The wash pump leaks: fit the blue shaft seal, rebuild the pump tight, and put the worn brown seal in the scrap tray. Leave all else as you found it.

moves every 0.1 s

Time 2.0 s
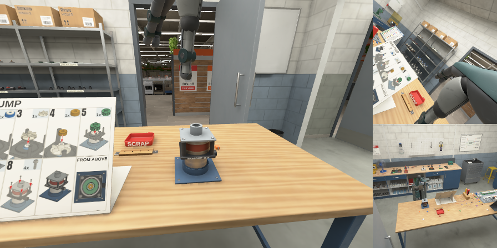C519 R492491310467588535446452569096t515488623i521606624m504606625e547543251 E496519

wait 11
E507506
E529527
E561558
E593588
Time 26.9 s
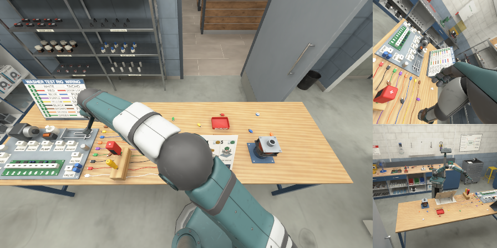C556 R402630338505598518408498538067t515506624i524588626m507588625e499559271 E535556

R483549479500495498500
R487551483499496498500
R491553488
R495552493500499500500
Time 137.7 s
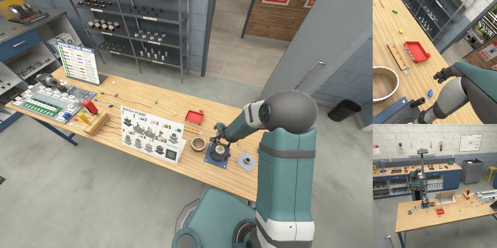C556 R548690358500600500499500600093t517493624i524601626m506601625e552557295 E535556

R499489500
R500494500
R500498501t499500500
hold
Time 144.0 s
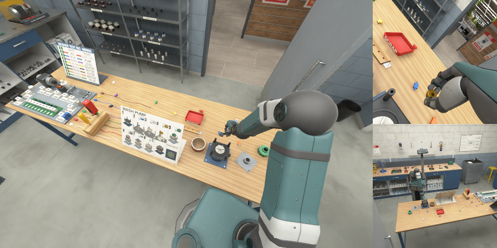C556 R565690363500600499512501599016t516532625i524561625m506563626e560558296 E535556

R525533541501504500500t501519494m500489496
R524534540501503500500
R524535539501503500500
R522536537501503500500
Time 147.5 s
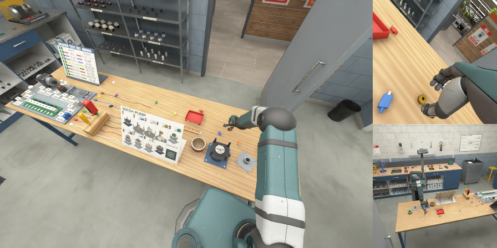C556 R579710388500600501520499598042t515518624i524575625m506575625e568587311 E535556

R486463475499498500500
R482466468499497500500
R480469463
R478471461500497500500
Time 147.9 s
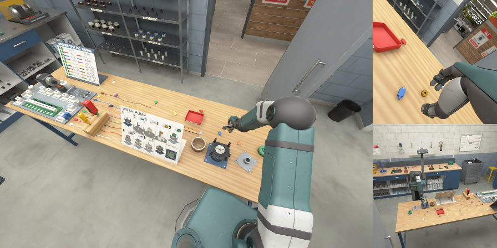C556 R572696375500600501516499599042t515518624i524575625m506575625e565569304 E535556

R477473461499497500500
R476476459499496500500
R475482457499496500500
R474489456499496500500
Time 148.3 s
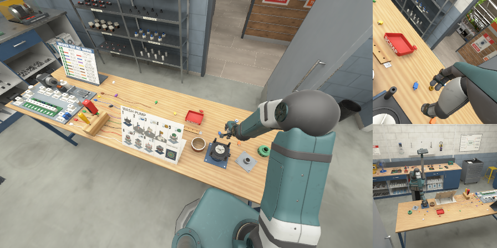C556 R562687357500600501511499599042t515518624i524575625m506575625e560555294 E535556

R474494456499495500500
R476499459499495500500
R480504466499496500500
R486509477
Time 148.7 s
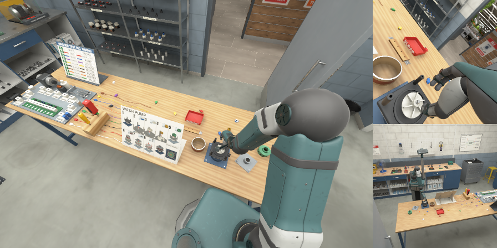C556 R554687341500600500504500600042t515518624i524575625m506575625e555550289 E535556

R491510488500499501500
R495507495500499500500
hold
hold
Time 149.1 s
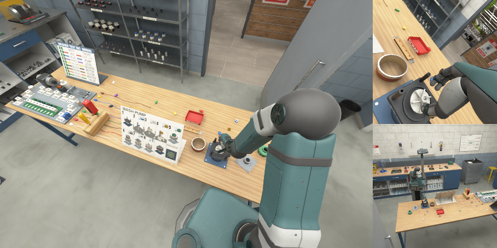C556 R552690339500600500503500600042t515518624i524575625m506575625e554551290 E535556

hold
R501507500
R501514500
R501518500
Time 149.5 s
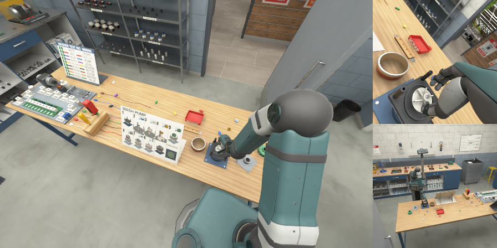C556 R552693339500600500503500600042t515518624i524575625m506575625e554553292 E535556

R501517500
R501510499
R500503500
hold
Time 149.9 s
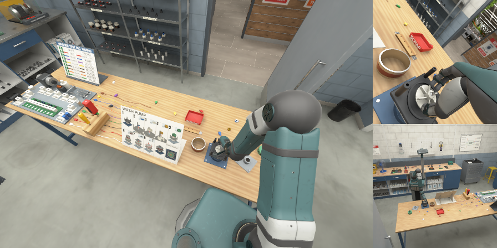C556 R552697339500600500503500600042t515518624i524575625m506575625e555557296 E535556

R500500500
Rt500504500i500496500m500495500
hold
Rt500504500m500495500
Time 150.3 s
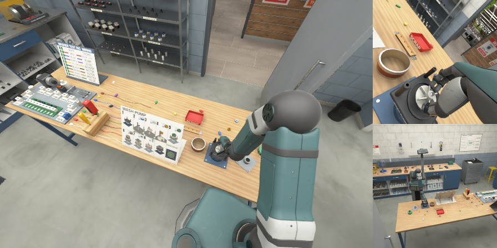C556 R552697339500600500503500600036t515521624i524573625m506571625e555557296 E535556

Rt500504500i499501500m500495500
Rm500495500
Rt500503500m500495500
Rt500503500m500495500
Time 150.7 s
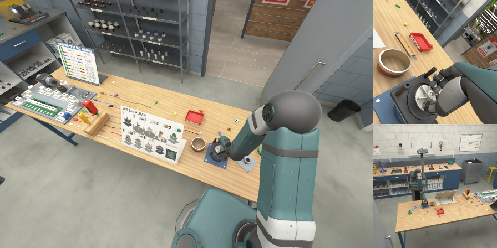C556 R552697339500600500503500600031t516524624i523574625m506566626e555557296 E535556

Rt500504500m500495500
Rm500500499
Rt499504500m500501499
Rt499504500
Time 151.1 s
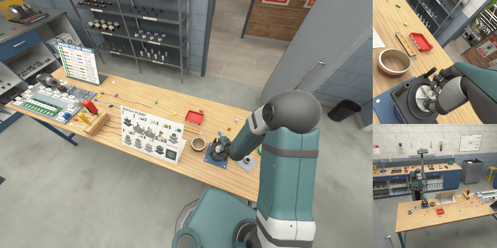C556 R552697339500600500503500600027t516528624i523574625m506565625e555557296 E535556

Ri500501500
Rt500504500
hold
Rt500503500
Rt499504500
hold
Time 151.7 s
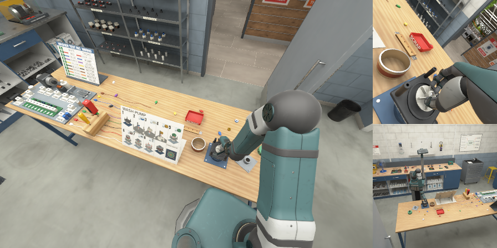C556 R552697339500600500503500600023t516533624i523574625m506566625e555557296 E535556

Rt499500500
Rt500504498i500498500m500497499
Rt501510496i500495499m500494498
Rt501515495i500493499m499492497
